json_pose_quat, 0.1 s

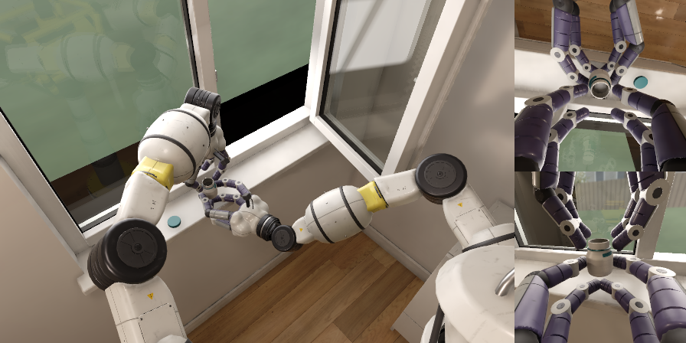R 896 212 57, 82 56 -12, 56 -83 0, 47, tips 29 -37 234, 29 36 233, -29 9 234, -29 -10 234. L 930 234 140, 14 9 -99, -49 87 1, 50, tips 30 37 235, 29 -38 235, -29 -38 234, -29 38 234. Camera 75 298 1038, 66 -21 -72, -31 -95 0
{"right": {"position": [0.896, 0.212, 0.057], "rotation": [0.194, -0.715, -0.219, -0.636], "gripper": 0.047, "thumb": [0.029, -0.037, 0.234], "index": [0.029, 0.036, 0.233], "middle": [-0.029, 0.009, 0.234], "ring": [-0.029, -0.010, 0.234]}, "left": {"position": [0.930, 0.234, 0.140], "rotation": [0.082, -0.252, 0.964, 0.027], "gripper": 0.050, "thumb": [0.030, 0.037, 0.235], "index": [0.029, -0.038, 0.235], "middle": [-0.029, -0.038, 0.234], "ring": [-0.029, 0.038, 0.234]}}

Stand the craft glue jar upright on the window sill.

{"right": {"position": [0.896, 0.212, 0.058], "gripper": 0.032, "thumb": [0.029, -0.015, 0.227], "index": [0.030, 0.004, 0.222], "middle": [-0.029, -0.026, 0.215], "ring": [-0.029, 0.024, 0.216]}, "left": {"position": [0.930, 0.235, 0.138], "rotation": [0.084, -0.251, 0.964, 0.023], "thumb": [0.030, 0.038, 0.235], "index": [0.029, -0.039, 0.235]}}
